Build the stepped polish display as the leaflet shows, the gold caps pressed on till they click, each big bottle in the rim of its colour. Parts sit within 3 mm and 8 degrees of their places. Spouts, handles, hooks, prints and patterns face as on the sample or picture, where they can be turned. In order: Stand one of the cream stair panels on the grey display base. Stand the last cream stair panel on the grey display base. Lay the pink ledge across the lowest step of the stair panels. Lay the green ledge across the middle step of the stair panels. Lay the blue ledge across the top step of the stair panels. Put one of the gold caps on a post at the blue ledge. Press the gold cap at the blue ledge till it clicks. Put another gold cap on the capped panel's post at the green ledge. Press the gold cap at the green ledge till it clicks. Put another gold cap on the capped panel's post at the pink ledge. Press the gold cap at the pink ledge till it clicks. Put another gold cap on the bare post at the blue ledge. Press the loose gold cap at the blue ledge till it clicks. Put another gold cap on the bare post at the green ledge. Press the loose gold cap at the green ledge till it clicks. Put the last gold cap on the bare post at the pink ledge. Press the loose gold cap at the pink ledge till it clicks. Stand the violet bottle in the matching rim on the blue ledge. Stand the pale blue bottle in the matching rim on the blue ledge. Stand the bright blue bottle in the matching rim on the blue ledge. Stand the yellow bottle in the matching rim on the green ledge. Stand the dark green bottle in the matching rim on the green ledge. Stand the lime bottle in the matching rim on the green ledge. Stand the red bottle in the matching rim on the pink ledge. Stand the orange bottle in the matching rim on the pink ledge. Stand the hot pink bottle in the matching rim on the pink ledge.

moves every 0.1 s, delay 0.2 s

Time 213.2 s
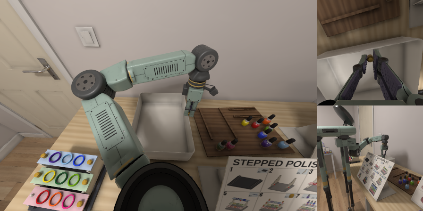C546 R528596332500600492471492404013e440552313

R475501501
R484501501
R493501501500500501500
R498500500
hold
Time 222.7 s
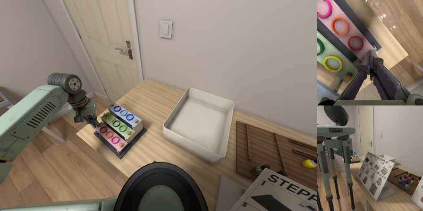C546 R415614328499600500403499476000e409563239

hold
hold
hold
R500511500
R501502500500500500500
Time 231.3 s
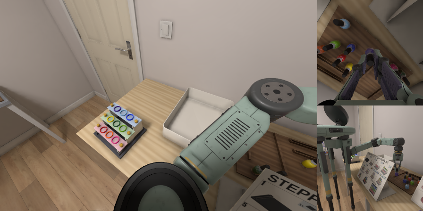C546 R640596256501600501403501476015e561544304

R447491519
R447494519e459501530
R447495519e460511530
R448495520e458510527
R448495520e454505523
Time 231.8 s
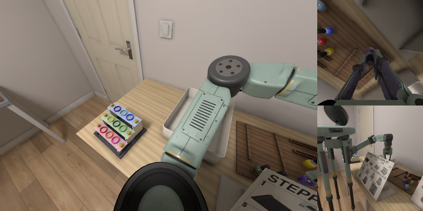C546 R613591266501600501403501476015e538542321

R447495520
R446496520
R448495521e444499512
R448495521e442501509
R448495521
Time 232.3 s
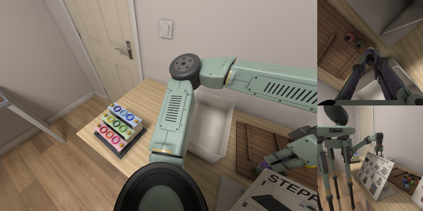C547 R582588278501600501403501476015e511544331

R448496521
R448495522e439509498
R448495522e431501489
R448495522e428498481
R448495522e428497473
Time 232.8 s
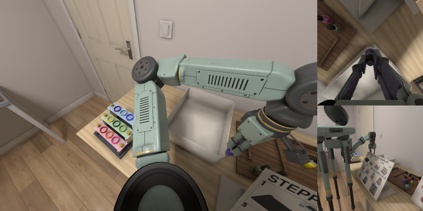C547 R558585288501600501403501476015e478547331

R448494523e428498466
R448494523e431496457
R448495524e435499452
R449495524e443500449
R449495524e449497443
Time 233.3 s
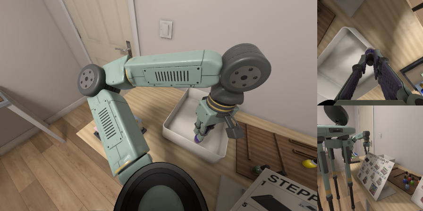C546 R528583301501600500403501476015e442547312

R448494524e456494439
R448494525e464496442
R449494525e473494444
R449495526e479496450
R450495525e486498459
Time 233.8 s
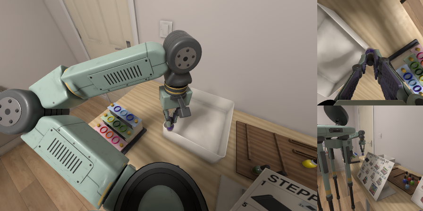C546 R504580312501600500403501476015e420546282

R449495526e490499466
R450495526e494495470
R450494526e496494475
R450494526e497499485
R449495527e499497488
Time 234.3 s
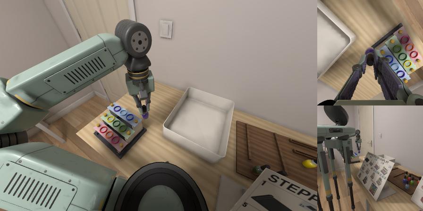C547 R478577325501600500403501476015e415544265

R449496528e501493491
R450499527e500498496
R455503525e499504503
R463512521
R475517515
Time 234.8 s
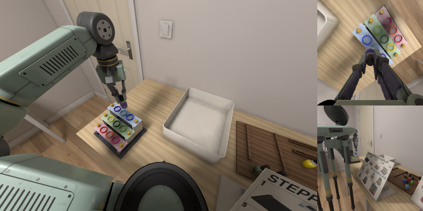C546 R452576339501600500403501476015e415544262

R487517509
R495512504
R499507501
hold
hold
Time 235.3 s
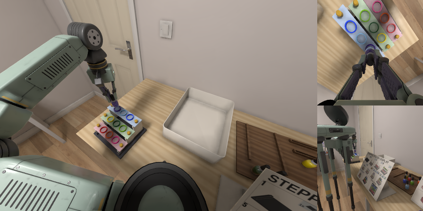C547 R442583344500600500403501476015e413548262

hold
R501502500
R501505500
R500507501
R500508500
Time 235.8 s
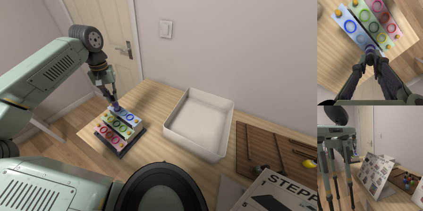C546 R442585344500600500403500476015e413549262

R500507500
R500505500
R500503500
hold
hold
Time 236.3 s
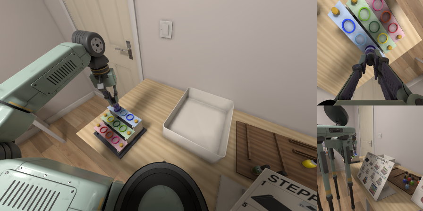C547 R442587344501600500403501476015e412550262

R500500500500500500512
hold
hold
hold
R500499500
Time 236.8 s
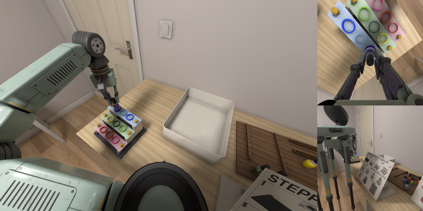C546 R442587344500600500403501476027e412550262

R500493500
R501485500
R503477499
R508473496
R520479491500499500500
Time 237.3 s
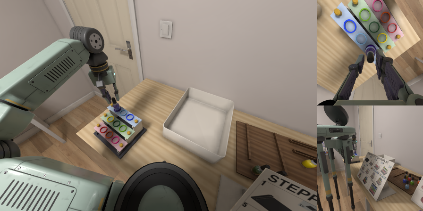C547 R443582344501600500403501476027e413548263

R534487485499499500504
R545496480499498499500e504488497
R549502478498497499500e505487498
R551505476498496499500
R551505477497496499500
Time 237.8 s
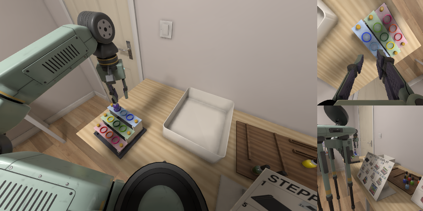C546 R461576336501600499404500473031e416541262

R551505477497495498500e503500517
R551505477498495498500e504501520
R551505477498495498500e508493518
R551505477497495498500e510493523
R551505477497495498500e511497529
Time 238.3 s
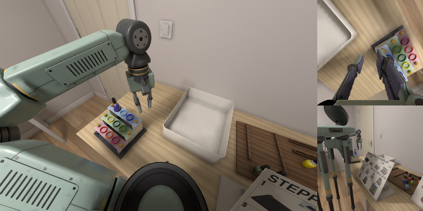C547 R488579324502600496406500465031e419537269

R551505477497495498500e513501536
R553505476497494498500e517501540
R552505477497494498500e520504544
R552505477497494498500e525505547
R552505477497494497500e530510551
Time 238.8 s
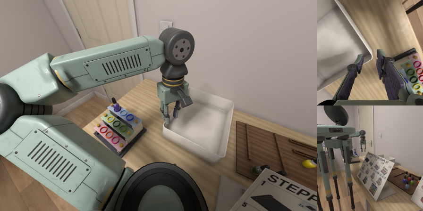C546 R514581311504600491410500456031e428536288

R552505477497494497500e535509549
R551505477497494497500e541510548
R552505476497494498500e547511548
R553504477497494497500e551511544
R553504477497493497500e554508537
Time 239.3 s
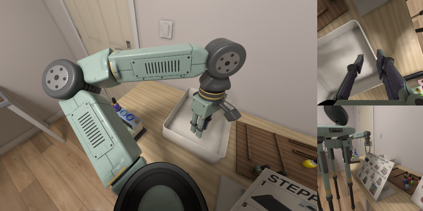C546 R541584299508599487416500446031e448540314

R551504477497493497500e555509532
R552505477497494497500e556505525
R552505477497494497500e558506521
R551505477498493497500e555502514
R551504477498493497500e556504511
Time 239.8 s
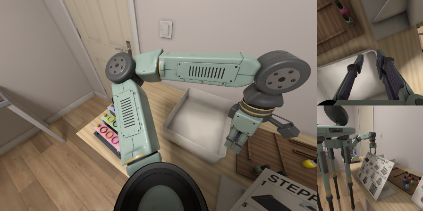C547 R568586287513598484423500437031e478543329

R551504478498494497500e556506507
R552505478497494497500e554502502
R552505478498494497500e551498497
R552504478498494496500e553507496
R552504477498494496500e552510494
